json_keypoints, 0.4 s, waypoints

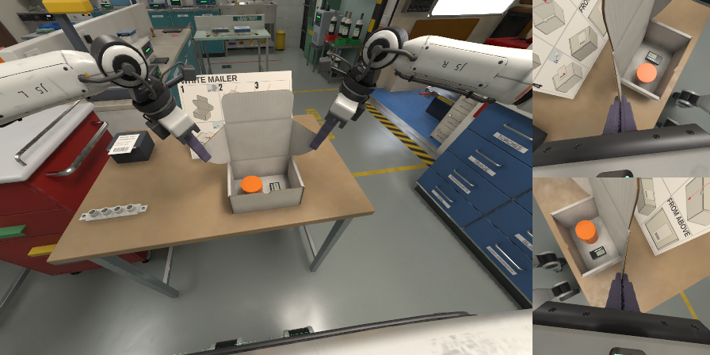R 563 -210 170, 18 25 -95, 83 -56 1, 3. L 551 112 169, 20 -24 -95, -79 -62 -1, 2. Base. Head -7 48. Camera 148 -10 505, 66 -8 -74, -13 -99 0
{"right": {"points": [541.4, -240.1, 284.1, 553.6, -203.8, 169.9, 572.3, -216.3, 170.1]}, "left": {"points": [526.9, 141.5, 283.0, 542.4, 105.4, 169.1, 559.9, 119.1, 169.3]}, "base": [0.0, 0.0, 0.000], "head": [-0.126, 0.838]}

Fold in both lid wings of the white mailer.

{"right": {"points": [498.8, -195.6, 280.7, 529.7, -168.5, 167.4, 540.2, -189.6, 167.6]}, "left": {"points": [488.5, 92.9, 280.9, 521.2, 68.3, 167.5, 529.9, 89.7, 167.8]}, "base": [0.2, 0.0, 0.000]}
